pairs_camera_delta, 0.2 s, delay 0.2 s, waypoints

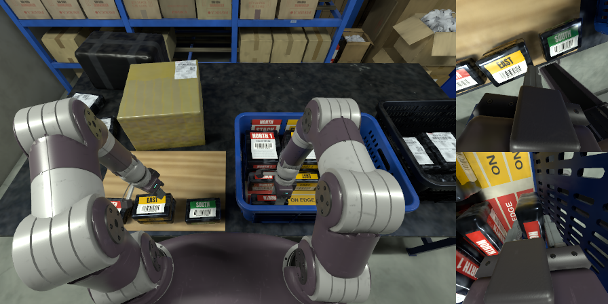R 192 186 826, -5 73 68, 0 68 -73, 48. L -245 154 766, 22 56 80, 87 26 -42, 0. Base. Head 0 55. Camera 905, 0 -57 -82

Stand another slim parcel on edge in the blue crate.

R: position x=-2 y=+15 z=+14 rotation rx=+0.2 ry=+0.0 rz=+0.0 grip=+10 | L: position x=-1 y=+1 z=+0 rotation rx=+0.1 ry=+0.1 rz=-0.7 | base forward=+0 left=+0 turn_left=+0.0
